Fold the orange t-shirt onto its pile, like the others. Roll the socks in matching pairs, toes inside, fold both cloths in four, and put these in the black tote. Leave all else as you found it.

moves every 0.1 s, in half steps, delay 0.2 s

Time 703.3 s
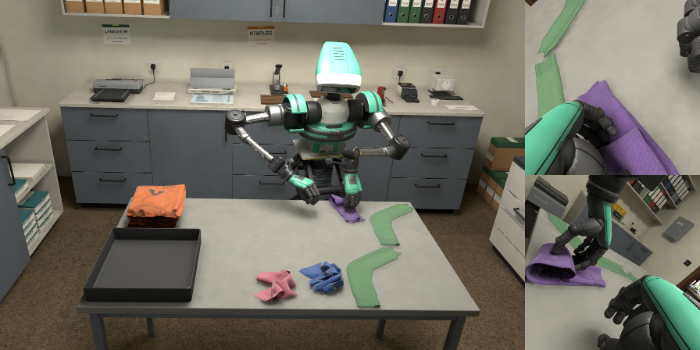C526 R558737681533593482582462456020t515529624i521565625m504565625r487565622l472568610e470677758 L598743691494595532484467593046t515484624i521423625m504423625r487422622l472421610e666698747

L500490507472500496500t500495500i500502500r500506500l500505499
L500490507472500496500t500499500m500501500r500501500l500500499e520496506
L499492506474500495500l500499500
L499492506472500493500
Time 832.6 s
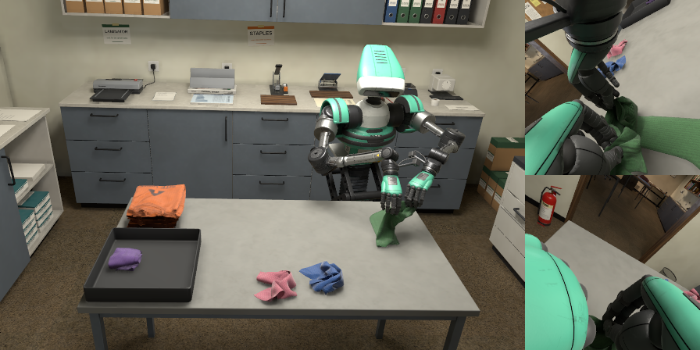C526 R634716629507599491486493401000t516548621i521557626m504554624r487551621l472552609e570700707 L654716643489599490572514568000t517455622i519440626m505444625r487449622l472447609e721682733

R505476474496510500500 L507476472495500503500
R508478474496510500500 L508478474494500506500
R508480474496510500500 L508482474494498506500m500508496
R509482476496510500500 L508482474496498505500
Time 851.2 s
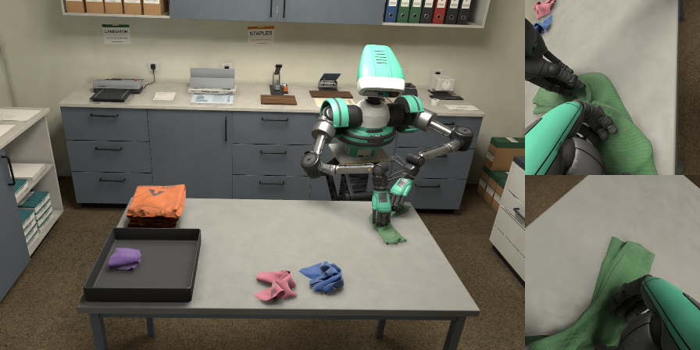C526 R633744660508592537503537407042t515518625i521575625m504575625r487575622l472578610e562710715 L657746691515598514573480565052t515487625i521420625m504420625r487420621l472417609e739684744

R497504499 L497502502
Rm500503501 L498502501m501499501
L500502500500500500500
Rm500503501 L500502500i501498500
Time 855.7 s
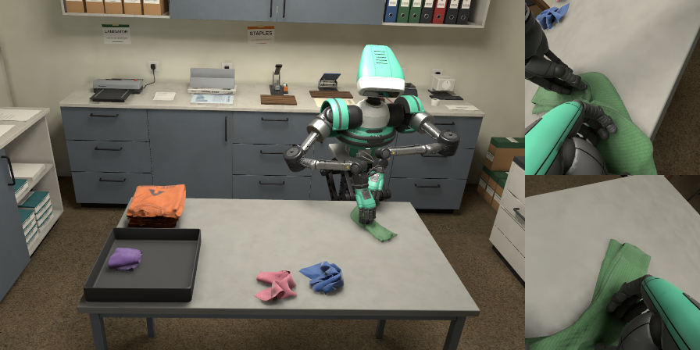C526 R615745664498596528534527410042t515518625i521575625m504576625r487576622l472578610e542708726 L628746701510598517548480586052t515487625i521420625m504420626r487420621l472417609e718686733

hold
Li500500501
Lm501500500
R501502502m500501501
R499496503 L503496501m501500499
R501488502 L503488501
R500478500 L500478500
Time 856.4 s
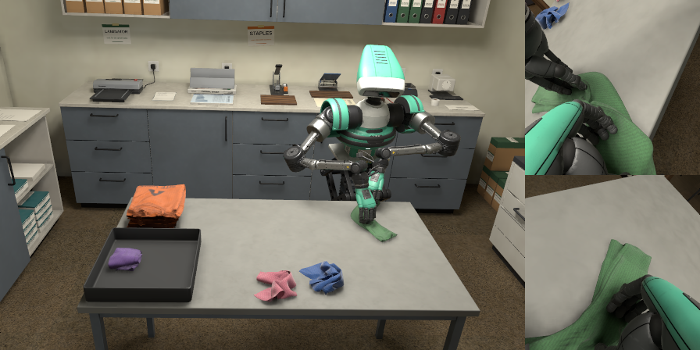C526 R616745665498596528534527410042t515518625i521575626m504575625r487576622l472578610e542708726 L628745701510598518548480586052t515487625i521420626m504420625r487420621l472417609e718686733

R500472500t500501500i500499500m500499500r500499500l500499500 L500472500m500500501
R499476503495494496500 L501476502497500502500
R498484504486488492500t500502500i500498500m500497499r500498500 L504482502491500505500
R496490505482484490500l500499500 L508484502486502508500
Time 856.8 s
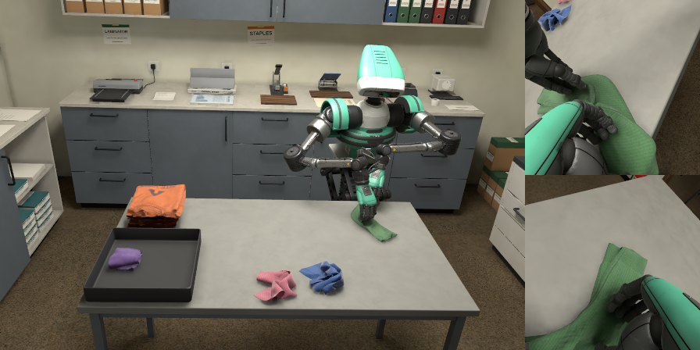C526 R615740665499596527536525410041t515519625i521574626m504576626r487575622l472577610e542706725 L629740701510598517548480586052t515487625i521419626m504420625r487420621l472417609e719684733

R495490508479482489500t500502500i500498500m500497500r500498500 L513486502485502509500
R494492509479480489500t500505499i500497499m500499499l500498500 L517488501485500509500
R491494508479480489500t500502500i500498500m500498500r500498500l500499500 L520490502485500507500
R490494511481482488500t500504500i500497500l500498500 L524490501485500507500e536494520
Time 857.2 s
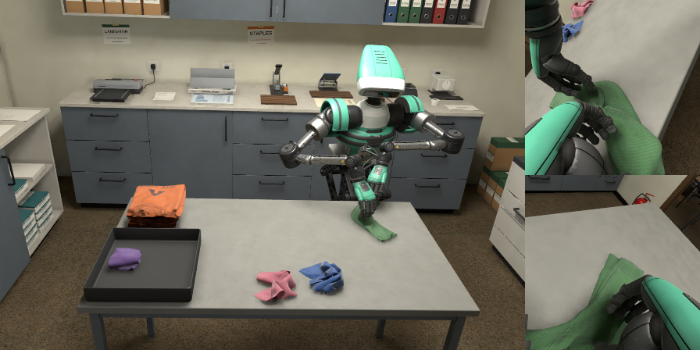C526 R615738666503599514547511413037t515520625i521572626m504573625r487573622l472576610e536705730 L630738701504600508549491587052t515487625i521419626m504420626r487420621l472417609e724684735

R488494512481482488500t499500500i500499500l500499500 L526490500486502508500
R487496513479482489500t500502500i500498500r500499500l501497500 L531492500485502509500
R487498513479482489500m500498500r500498500l501499500 L535494500485500509500
R485496514479480489500t500503500i500498500m500499500l500498500 L539494499486500508500
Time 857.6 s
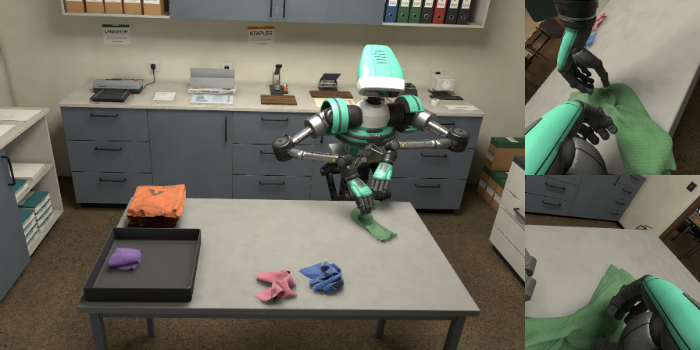C526 R613737667510599500559494420032t515524624i521570625m504571625r487571622l472574610e528700737 L635735700498600497550504587052t515487625i521419626m504420626r487420621l472417609e732683739

R482498513479480489500t500501500i500499500m500498500 L542496500486500508500
R482500516481482488500t500502500i500498500m500499500r500498500l500497500 L544498499486500508500
R482498516481482488500t500506498i500496499m500498499 L546498498485502507500
R485498514484484489500t500501500i500499500m500498500 L538498498487502506500
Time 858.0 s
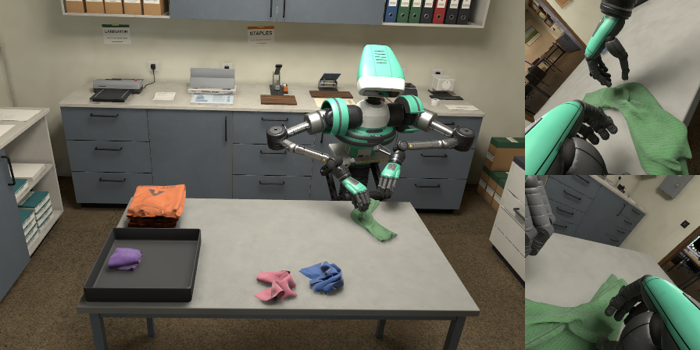C526 R610736670519597487569477431028t515526624i521568625m504570625r487570621l472572610e520690745 L644734700491599486549517585052t515487625i521419626m504420626r487420621l472417609e742685747

R489500509489490493500t500499500i500501500 L528500499491500505500e526498531
R493500504493496497500 L514500501
hold
L500500500500500500500
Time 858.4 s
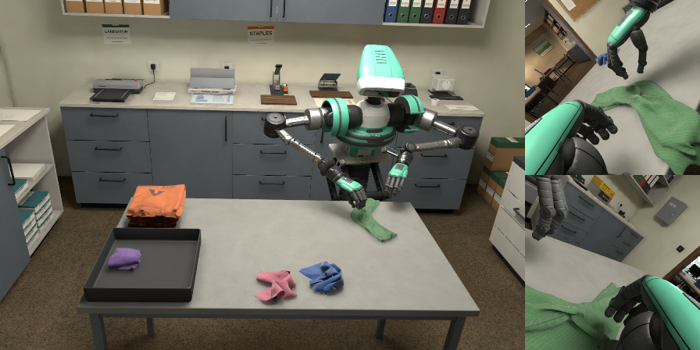C526 R607736672526594478573466441025t515527624i521567625m504568625r487568621l473570610e516675750 L651734699487597478549526583052t515487625i521419626m504420626r487420621l472417609e750686757

hold
hold
B495496500
R500500500 B485489500
L497498502 B475481500
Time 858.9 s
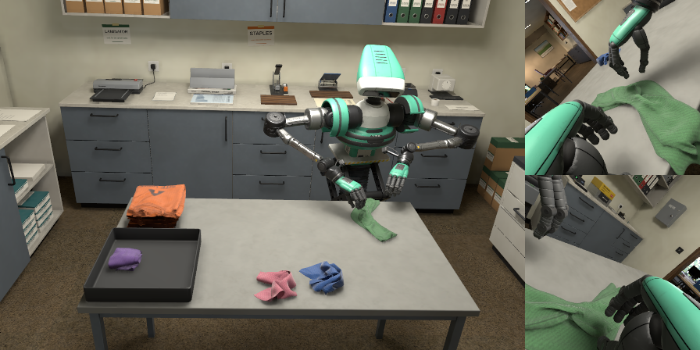C526 R607736672526594478573466441026t515527624i521567625m504567625r487568621l473570610e516675750 L651734699487597478549526583052t515487625i521419626m504420626r487420621l472417609e750686757

B470477500
B470477500
B475481500
B484488500
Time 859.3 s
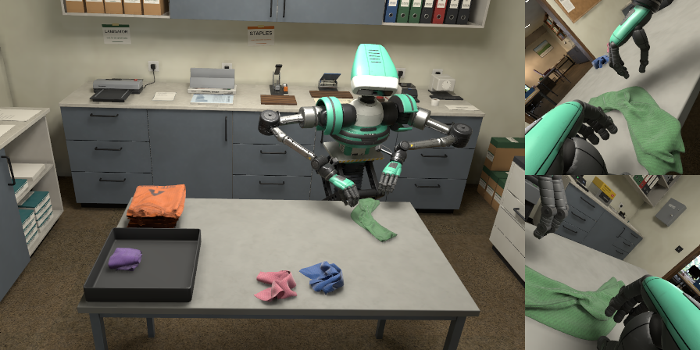C526 R598736679526594478573466441026t515527624i521567625m504567625r487568621l473570610e508675757 L642734706487597478549526583052t515487625i521419626m504420626r487420621l472417609e742686764

hold
hold
hold
hold
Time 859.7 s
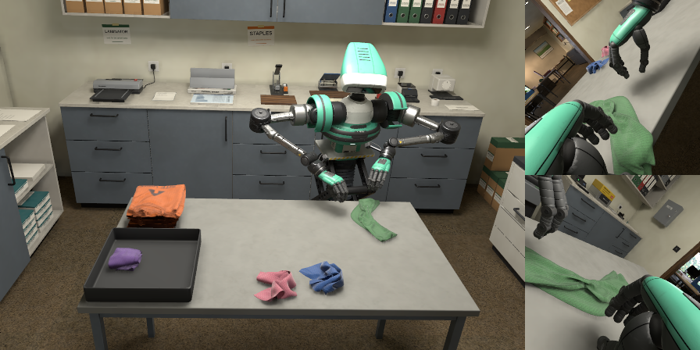C526 R591736685527594478573465441026t515527624i521567625m504567625r487568621l473570610e500675763 L634734713487597478549526583052t515487625i521419626m504420626r487420621l472417609e734686770

hold
L501500509493500504500m500499500r500499500
L506504513486500508500t500501500i500499500r500498500l500499500
L510508520480500513500
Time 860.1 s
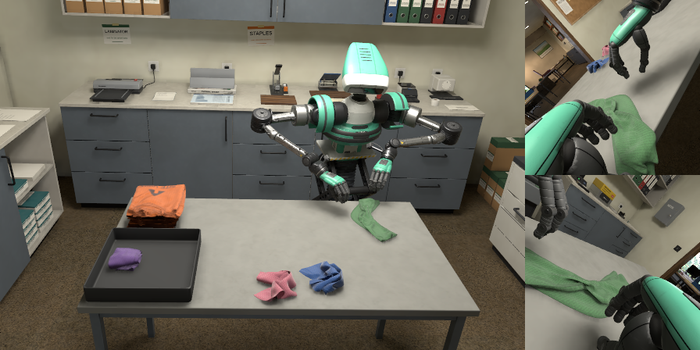C526 R591736685527594478573466441026t515527624i521567625m504567625r487568621l473570610e500675762 L635734712487596477549526583052t515487625i521419626m504420626r487420621l472417609e735686771

L512510523476500515500t500502500m500498500l500499500
L510514524473500517500i500499500
L506516522472500515500t500502500i500499500r500499500l500499500
L506518517472500515500
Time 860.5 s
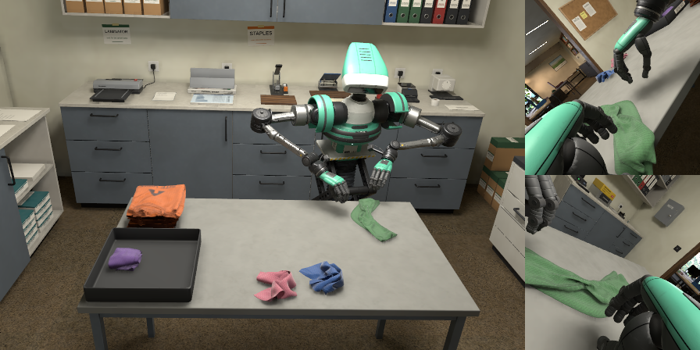C526 R591736685526594478573466441026t515527624i521567625m504567625r487568621l473570610e500675762 L637736716478590463546543578054t515488625i521419626m504418626r487418621l472416609e740695782

L506518513473500517500
L507522507473500517500e498540550
L506526506470500516500e494540544
L505532504470498516500
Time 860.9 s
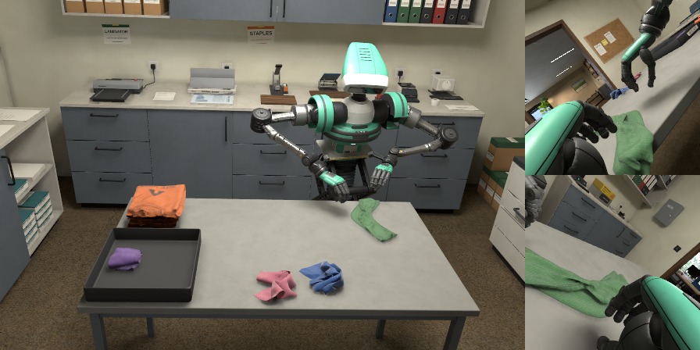C526 R591736685527594478573466441026t515527624i521567625m504567625r487568621l473570610e500675762 L638739719468578446539563567056t515489625i521418626m504418626r487417621l472415609e741704794

L502536503472498515500
L502536503472500515500
L502536503472500515500i500499500m500499500r501499500l500499500
L501532502473500517500
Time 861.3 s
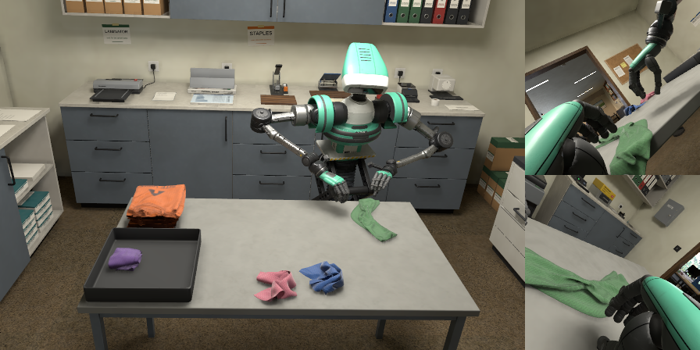C526 R591736685527594478573466441026t515527624i521567625m504567625r487568621l473570610e500675762 L638745719461563433532578554057t515489625i521418626m504417626r487417621l472415609e739711800

L499528498473500517500t500501500i500498500m500498500r500498500l500499500
L493526493472500515500
L488524484472500515500t500502500l500499500
L485516476476500515500
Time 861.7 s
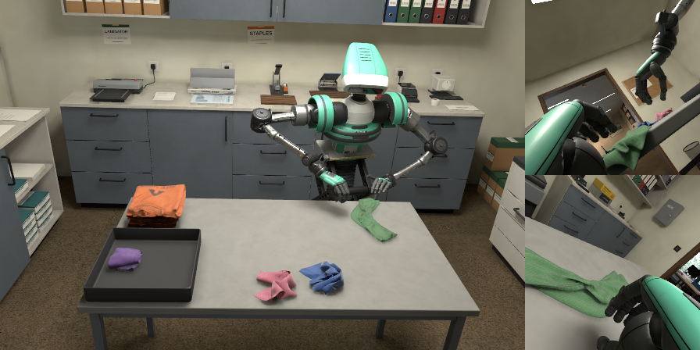C526 R591736685526594478573466441026t515527624i521567625m504567625r487568621l473570610e500675762 L638752719454540421520592534058t515490625i521416626m504416626r488416621l472414609e732720799

L485506472480500513500t500502500i500499500m500499500r500499500l500499500
L486500473483500510500
L486496478486500508500t500498500i500502500m500502500r500502500l501503500
L493490488490500504500t500496500i500501500m500502500r500506500l501506500
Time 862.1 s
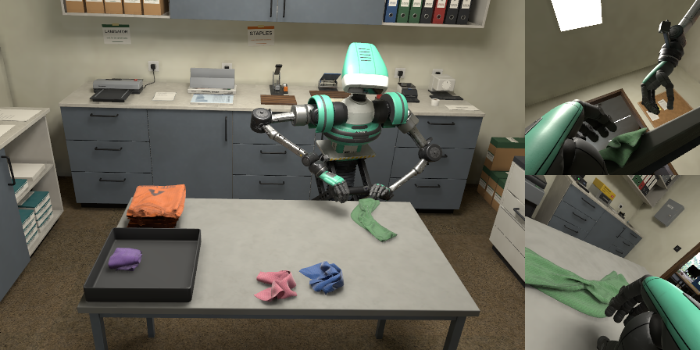C526 R591736685526594478573466441026t515527624i521567625m504567625r487568621l473570610e500675762 L635754714450520416510598518061t515491625i521416626m504415626r487415621l472412609e724726793

L499486498t501489499i500505499m500503499l500505500
L503482505500500500500t500497500i500503500m500504500
L503482505503500498500t500496500i500505500m500505500r500504500l500504500
L501484502509500495500t499497500i500505500m500505500r500504500l500504500
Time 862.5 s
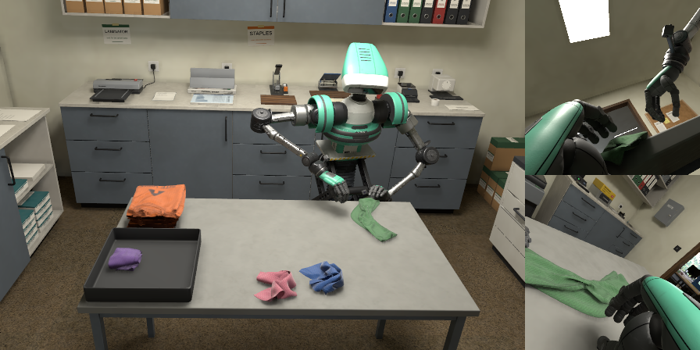C526 R591736685526594478573466441026t515527624i521567625m504567625r487568621l473570610e500675762 L633752712450514415508599512055t515487624i521418626m504417625r487419621l473418609e722727791

L502486499512500493500i500505500m500505500r500505500l500505500
L499488498515500493500t500496500i500505500m500505500r500505500l500505500
L499490498514500492500t500496500i500505500m499505500r500504500l500505500
L497492499512500493500t500496500i500505500m499505500r500504500
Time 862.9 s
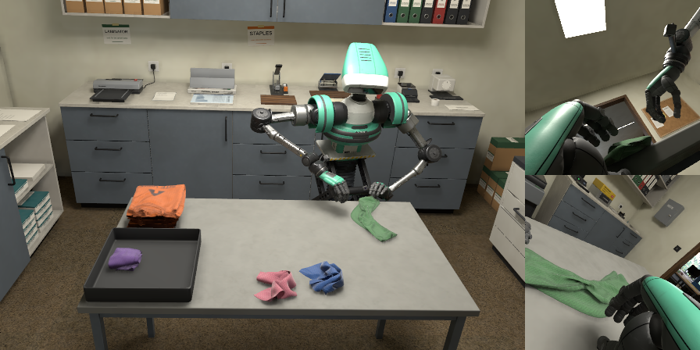C526 R591736685526594478573466441026t515527624i521567625m504567625r487568621l473570610e500675762 L634749712450520416511598517044t515482624i521424625m505423625r487424621l472422609e725725793

L499494498509500495500t500499500i500501500m500501500l500502500
Lt501492498i500504499m500502499r500506500l500505500
Lt500499500i500501500m500501500r500501500l500501500
Lt500496500i500503500r500504500l500504500
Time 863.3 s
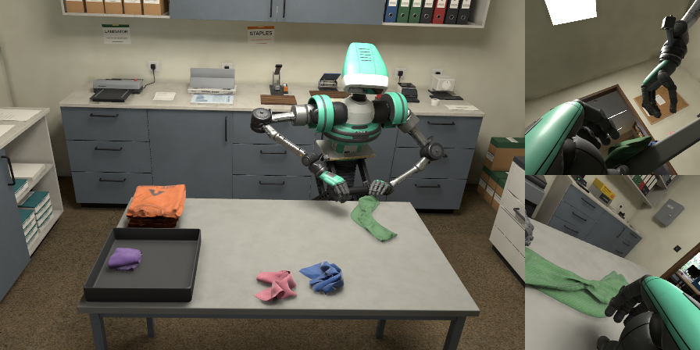C526 R591736685526594478573466441026t515527624i521567625m504567625r487568621l473570610e500675762 L633748712452530418516595526034t515478624i521429625m504429625r487429621l472427609e728722794

Lt500491498i500505499m500503499l500503500
Lt500501500i500499500m500501500r500498500l500498500
hold
Lm500499501
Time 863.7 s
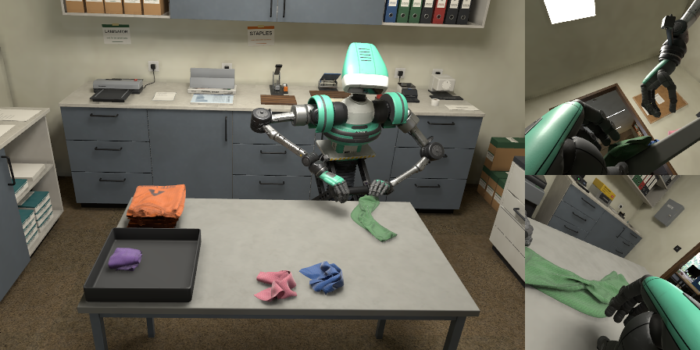C526 R591736685526594478573466441026t515527624i521567625m504567625r487568621l473570610e500675762 L634748712452531418516595526026t515473624i521433625m504430625r487433621l472432609e728722794

R502500499 L501500497
hold
hold
hold
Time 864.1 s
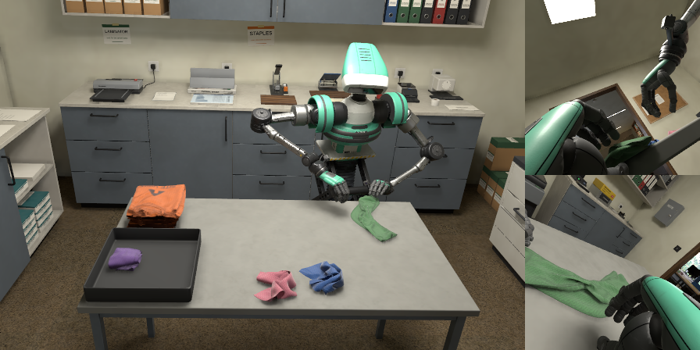C526 R591736685526594478573466441026t515527624i521567625m504567625r487568621l473570610e500675762 L634748711452531418516595526031t515476624i521430625m504430625r487430621l472428609e728722794

L500498500505500497500t500499500i500502500m500501500r500501500l500501500
L500498500510500494500t500495500m500502500r500506500l500505500
L500498500514500492500t500499500m500502500r500501500l500502500
L499498498517500490500t500496500i500504500m500505500r500504500l500505500
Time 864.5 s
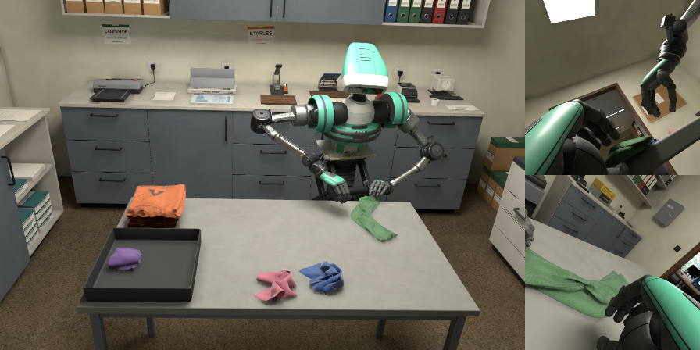C526 R591736685526594478573466441026t515527624i521567625m504567625r487568621l473570610e500675762 L634748711452533419517594529030t515476624i521431625m504431625r487430621l472428609e729722795

L499498498520500490500t500497500i500504500m500505500r500503500
L498500501518500491500i500504500m500505500r500504500l500504500
L498500501514500492500t500497500i500503500
L499500498510500494500t500496499m500502499r500505500l500505500
